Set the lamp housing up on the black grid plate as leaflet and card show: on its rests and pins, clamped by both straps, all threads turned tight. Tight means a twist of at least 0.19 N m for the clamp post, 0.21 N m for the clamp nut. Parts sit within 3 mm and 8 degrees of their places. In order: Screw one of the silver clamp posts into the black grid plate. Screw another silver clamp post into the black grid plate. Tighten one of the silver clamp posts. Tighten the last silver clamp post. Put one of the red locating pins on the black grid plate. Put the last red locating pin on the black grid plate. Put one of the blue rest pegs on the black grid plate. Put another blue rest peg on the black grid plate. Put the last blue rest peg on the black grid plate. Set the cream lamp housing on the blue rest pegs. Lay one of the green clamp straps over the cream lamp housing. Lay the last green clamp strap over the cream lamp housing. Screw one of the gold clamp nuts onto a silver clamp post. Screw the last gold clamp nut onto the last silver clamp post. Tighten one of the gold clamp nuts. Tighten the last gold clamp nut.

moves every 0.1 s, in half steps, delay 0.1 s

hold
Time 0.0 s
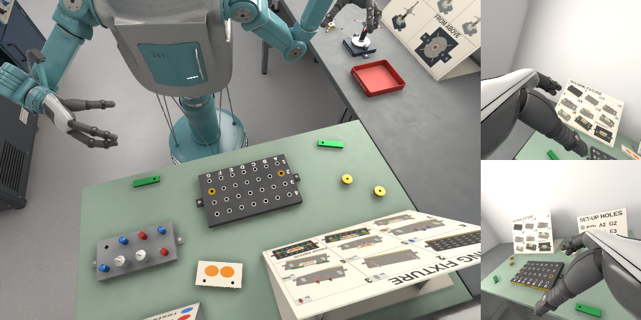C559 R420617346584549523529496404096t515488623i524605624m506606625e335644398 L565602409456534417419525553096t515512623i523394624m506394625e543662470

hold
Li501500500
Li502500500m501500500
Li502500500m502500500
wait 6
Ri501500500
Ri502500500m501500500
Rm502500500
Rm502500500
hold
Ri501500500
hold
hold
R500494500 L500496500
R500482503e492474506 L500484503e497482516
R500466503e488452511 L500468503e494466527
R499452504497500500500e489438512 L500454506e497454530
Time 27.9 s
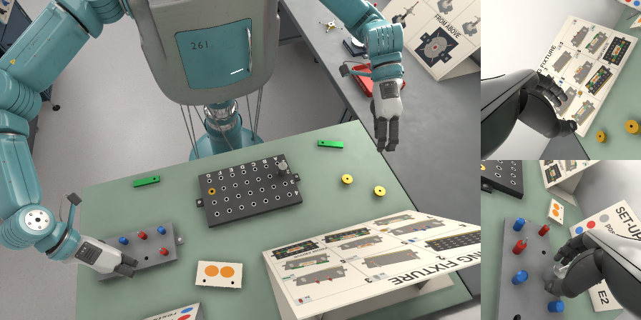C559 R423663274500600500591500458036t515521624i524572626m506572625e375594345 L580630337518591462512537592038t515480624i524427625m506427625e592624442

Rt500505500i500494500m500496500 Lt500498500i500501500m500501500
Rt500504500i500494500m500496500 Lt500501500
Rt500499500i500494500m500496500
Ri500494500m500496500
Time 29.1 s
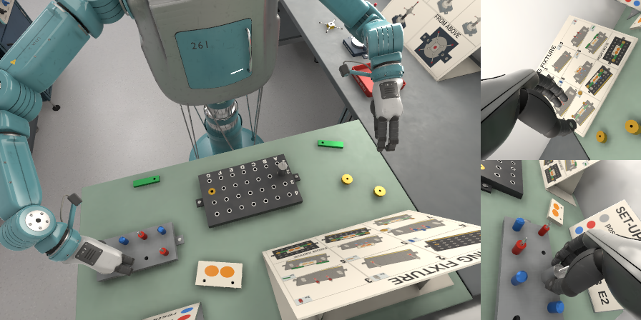C559 R423663274500600500591500458021t515523625i524559625m507559626e375594344 L580630337518591462512537592035t515478624i524428625m506428625e592624442

Rt501518495i498493497m499493496
Rt501512498i499495499m499495498
R500486500t501511498 L492504500503496503500
R501460501m500495498 L474512499507490507500
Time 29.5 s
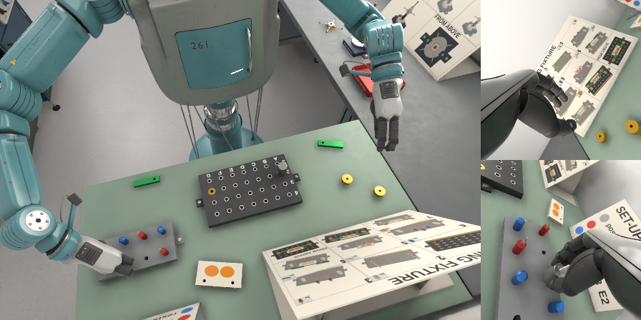C559 R423663274500600500591500458019t515525624i524559626m506559625e375594345 L579631337518591462511536593035t515478624i524428625m506428625e592624441

R509440508500496500500i499494498 L457518497512482513500
R521436521500490500500 L443522498515476516500
R540450539500484500500t501512497i499493497m500494497 L436526497518474519500
R558470555500478500500t501514497m500493497 L433528497519472517500
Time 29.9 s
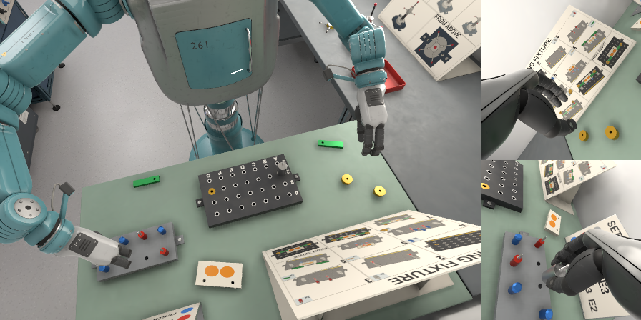C559 R427651279500600500593500464019t515525624i524559625m506559625e371589346 L568635337512596475493526596035t515478624i524428625m506428625e585631431

R572488567500472500500t501516496i498493497e497490500 L433528497519472517500
R578496575501470499500 L433528497517472517500
R579498576501470499500 L432528498515470516500
R579500576500468500500 L429530498513468512500
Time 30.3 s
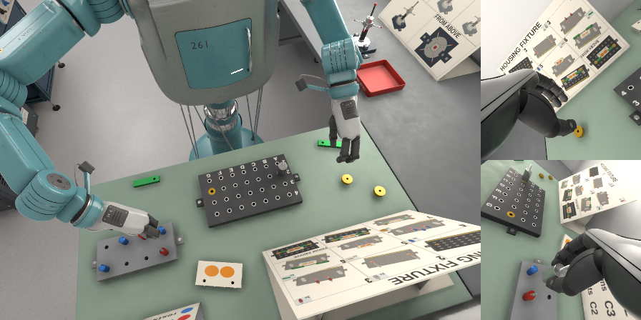C559 R443649294500600500599500484019t515525624i523559625m507559625e371588346 L554642337504599489469512594035t515478624i524428625m506428625e573638418

R581500575500468500500 L426532498512466508500
R579500576501468499500e529504480 L423532499509464505500
R579500576501468499500e534502477 L421532499507462504500
R581500575501470499500 L421532499506462503500
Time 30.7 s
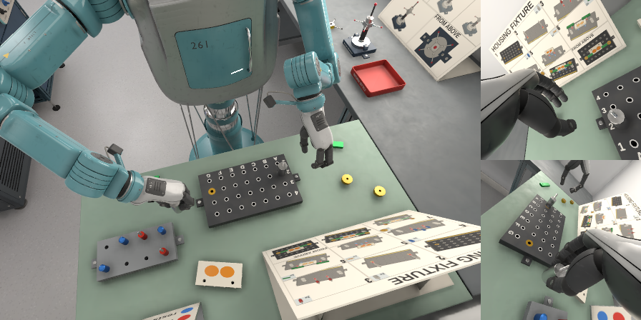C559 R460649310500600499600500508019t515525624i523559625m507559625e377589342 L537649337501600496445503584035t515478624i524428625m506428625e556643409

R575510569501472501500 L431538500506468503500
R560526559500476500500 L446548500504474501500
R542540540500484500500 L465552501503484500500
R521550521501492499500 L484548499
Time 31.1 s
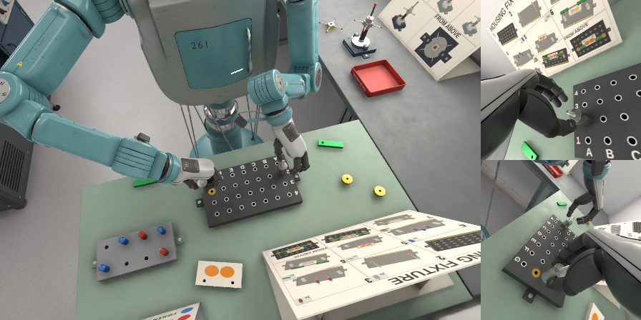C559 R473654322500600500597501525019t515525624i523559625m507559625e385593338 L525658337500600500430501571035t515478624i524428625m506428625e544645408

R509542508 L497536500
R501520501
R500504500 L500504500
hold
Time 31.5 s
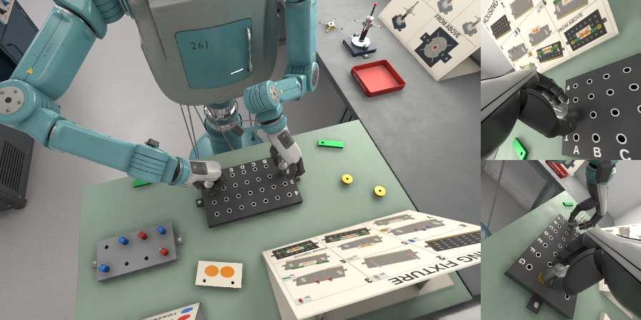C559 R474660323500600500597500526019t515525624i523559625m507559625e387596338 L525663337500600500430501571035t515478624i524428625m506428625e543646410

hold
R500502503
R502506504
R502506504
R501504501
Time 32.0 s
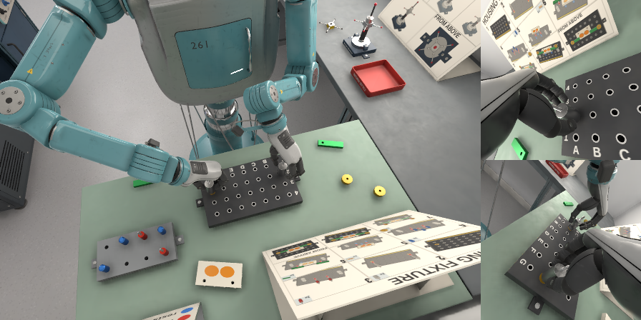C559 R475661324500600500597500526019t515525624i523559625m507559625e387597338 L525663337500600500430500571035t515478624i524428625m506428625e543646410

R500502500
R500504500
R500506500
R500506500
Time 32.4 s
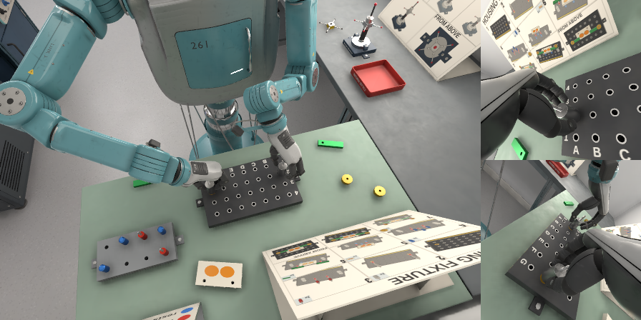C559 R475662324500600500597500526019t515525624i523559625m507559625e387597338 L525663337500600500430500571035t515478624i524428625m506428625e543646410

R500506500t500515496i499493498
R500506500
R500504500
R500502500
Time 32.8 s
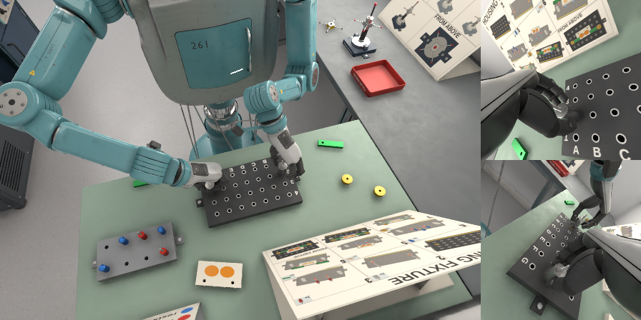C559 R475662324500600500597500526019t515525624i524559625m507559625e387598339 L525663337500600500430501571035t515478624i524428625m506428625e543646410

L500500500
hold
Rt500518495i499492497m499491496 Lt500498500i500502500m500502500
Rt501522493i498490496m499490495 Lt500496500i500504500m500504500
R500502500500502500500t501523493m499489495 L500500500500502500500m500504500
Ri498490496 Lt500496500i500504500m500505500
R500502500500504500500 L500500500500504500500t500499500i500504500m500504500
Lt500502500i500504500m500504500
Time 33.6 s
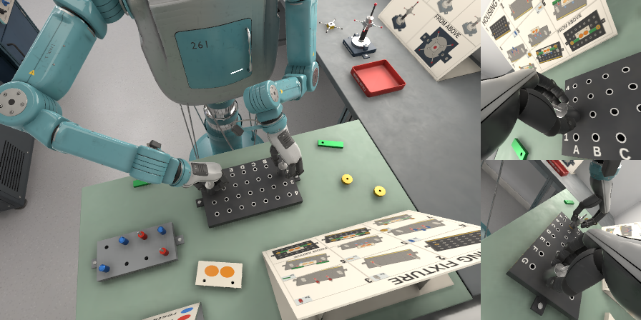C559 R474663324500600500597500525018t514526624i524558625m506559625e387598339 L525662337500600500431500572027t515475624i524433625m506433625e544646410

R500502500500502500500 L501500499500502500500i500504500m500505500
R500502500500504500500 L501500499500504500500i500504500
R501502499500508500500e497492497 L500500500500510500500i500504500m500505500
R501502499499530501500 L500500500501544501500i500504500m500505500e547496513
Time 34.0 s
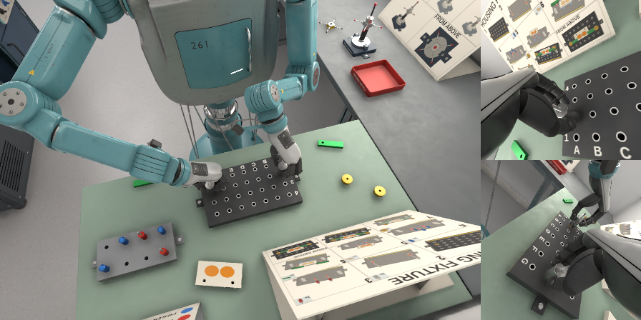C559 R475663324500600500598500522018t514526624i524558625m506559625e386597339 L525662337500600500433501574024t515477624i524438625m506439625e545646410

R500502497499552501500 L499502499501582501500t500499500i500501500m501500500
R500502497500564500500 L499500499500602500500t500493499i499502499m500502499
R500502497501566499500 L497500500500606500500t501485497i499506498m500505497
R500502497501568499500 L496500499501606501500t502478494i498511496m499509495
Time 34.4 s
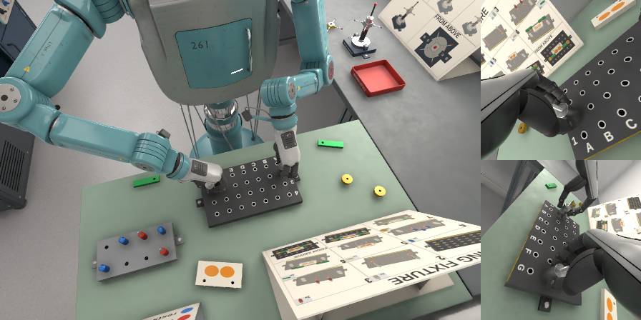C559 R475663323499600500599501485017t513526624i524558625m506559625e382597341 L525663336501600500486500599020t515475624i524438625m507440625e563642415

R500502497500568500500 L497500500500606503500t502479494i498512496m499510495
R500502497499568499500 L497500500500606503500t502478493i498513495m499511495
R500502497499568499500 L496500502500604503500i498513496
R500502497500568500500t504523493 L496500502501604501500m500511496
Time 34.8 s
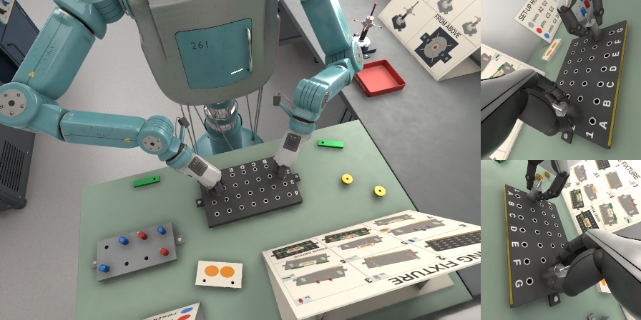C559 R475663323500600500580500440017t513526624i524558625m506559625e383605343 L524663336501600500559500581018t515473624i524439625m506441624e579632412

R500502497500568500500 L497500503501606501500
R499500499499568501500 L497500503501606501500
R499500499499568501500 L499500504501606501500
R499502499500566500500e554532497 L499500504500606500500
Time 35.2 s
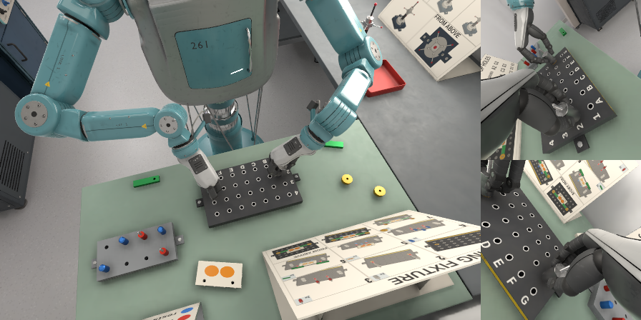C559 R474663323500600500542500409017t513526624i524558625m506559625e391613344 L524663337500600500598500517018t515473624i524440626m506441625e579623398

R499502499500566500500 L499500504500606500500
R499500499499568501500 L502500504500606500500
R499500499500564503500 L502500504500598500500
R500500500500540503500 L503500503501562499500
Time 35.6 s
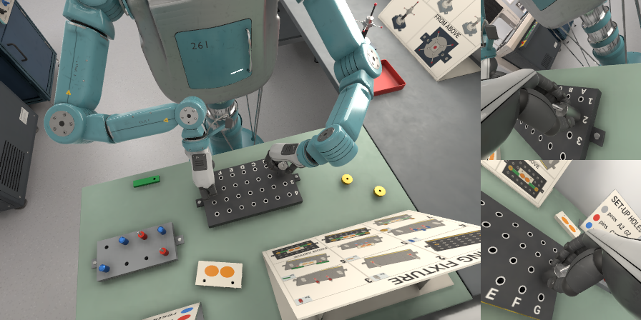C559 R474663322501600500495500400018t513526624i524558625m506559625e403620344 L524663337499600500583501444018t515473624i524440626m506441625e569617382

hold
R500500500500502500500t505523493
L501500501499500499500
hold
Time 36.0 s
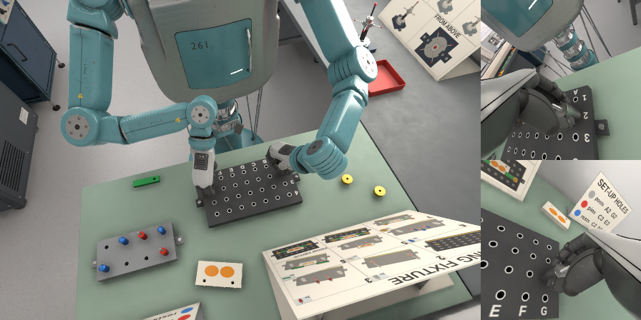C559 R474663322500600500483500401018t514526624i524558625m506559625e405621345 L524663337499600501571501429018t515473624i524440626m507441625e567616380

Rt503518495i498492497m500492496 Lt502483495i498509496m499508496
Rt501506499i499497499m500497499 L503500500499496499500t501494499i499503499m500503499
R500502500500498500500t500499500i500501500m500501500 Lt500501500i500499500m500499500
Rt500499500i500501500m500501500 L503500500500496500500t500501500i500499500m500499500
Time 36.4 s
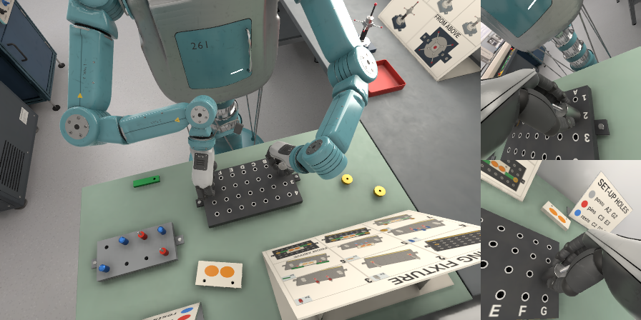C559 R474663322500600500483500401019t514525624i524558625m506559625e405621345 L524663337500600500571500430019t514474624i524439625m506441625e567616380

R501502501500490500500t500499500i500502500m500502500 L503500500500488500500t500502500i500498500m500498500
R501502501500454500500t500498500i500502500m500502500e458474492 L503500500499456499500i500498500m500498500e531510528
R500500500500416500500t500495500i500508500m500508500 L500500500499420499500t501505500i500493500m500493500
R499498501500398500500t501496500i500508501m500509500 L500500500500402500500t501504500i500493500m500490499
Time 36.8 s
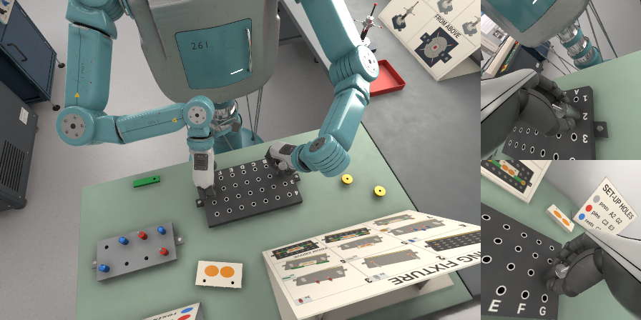C559 R474663322500600500506500400024t514522624i524561625m506562625e397616344 L524663337500600500584500446024t514476624i524437626m506437626e573618386

R499498501500394500500t501499500i500507500m500507500e416440500 L501500499499398501500t501501500
R499500501500392500500t501503500 L501500499499398501500t500498500m500497500
R499498501501394499500t501504500i500502500 L500500500499400501500
R499498501501404499500e474436487 L500500500499410501500t500498500
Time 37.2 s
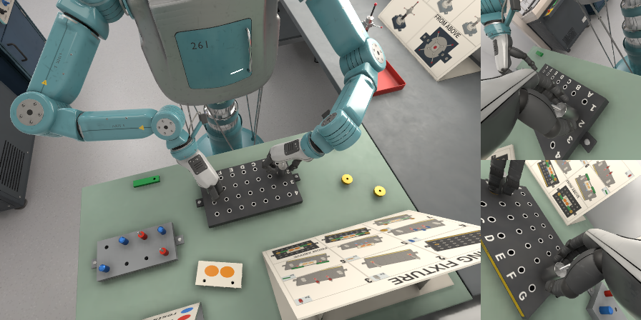C559 R474663323498600500574501433033t514521624i524569625m506570625e383604343 L524663337501600501599499516033t515478624i524430626m506429625e582624402

R499498499501414499500m501500500 L500500500499422501500m500501500
R500498497501420499500 L501498499499426501500
R500498497501424499500 L500500500499428501500
R500498497501424499500 L500500500500428500500
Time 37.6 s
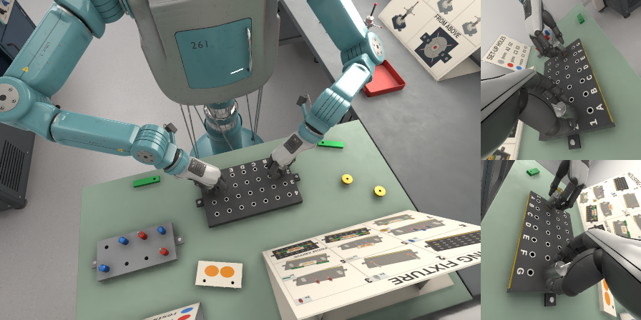C559 R474663323499600499599501489032t515524624i524570625m507570625e383594339 L524663337500600500573500568031t515476624i524430626m506430625e583628411

R501498499501418499500 L499500499500424500500
R501498501501408499500 L499500499500416500500
R501500501500400500500 L500500500500408500500
R501500501500396500500e585506474 L501500499499402499500
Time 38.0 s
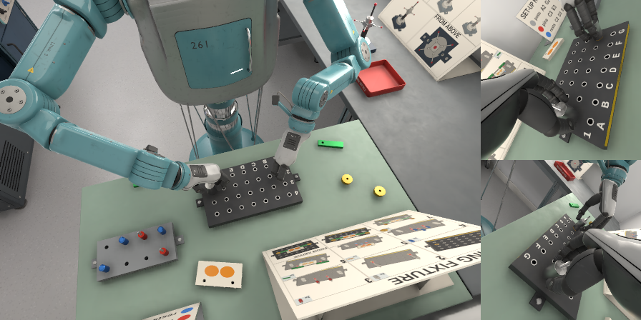C559 R473663323500600500587500549032t515524624i524570625m507570625e394596335 L524663337499600500524500597031t515476624i524430626m506430625e573636414

R501500501500394500500 L501500499499400499500
R500498500500392500500 L500500500501400499500
R499500501499412501500 L499500501501418499500
R500500500499454501500 L497500500500456497500
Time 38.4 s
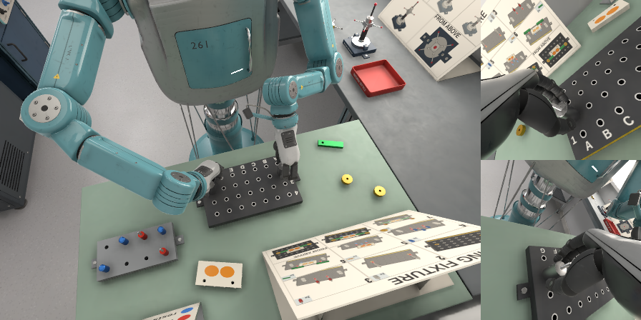C559 R474662323501600500529499596032t515524624i524570625m507570625e412597332 L524663337499600500454500589031t515476624i524430626m506430625e555644411

R500500500
R500500500500498503500
L500500500
hold
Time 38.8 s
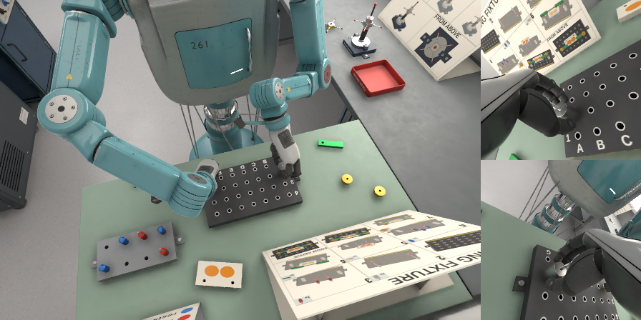C559 R474662323500600500517500598032t515524624i524570625m507570625e415597331 L524663337500600499444501583031t515476624i524430626m506430625e553644410

Rt500505500i500495500m500495500 Lt500496500i500506500m500505500
R500500500499502499500 L500502500501502501500
R500502500499504499500t500505500i500495500m500495500 L500502500501504501500t500496500i500506500m500505500
R500502500500504500500t500505500i500495500m500495500 L500500500500504500500t500496500i500506500m500505500
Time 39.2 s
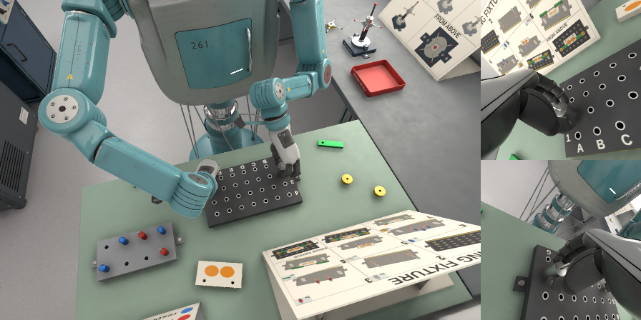C559 R474663323500600500518500598024t515527624i524566625m507566625e414597332 L524663337500600500445500584024t515473624i524435626m506434625e553644410

Rt500499500i500495500m500495500 L500500500t500501500i500506500m500505500
R500500500500504500500t500501500i500499500m500499500 L500500500500504500500t500501500i499502499m500501500
R499500499500522500500t501510497i499496498m499497498e479494500 L500502500500522500500t501491498i499505498m500503498
R499502499500562500500t502519494i498492497m499493496 L499502501500558500500t501482495i498508497m500507497
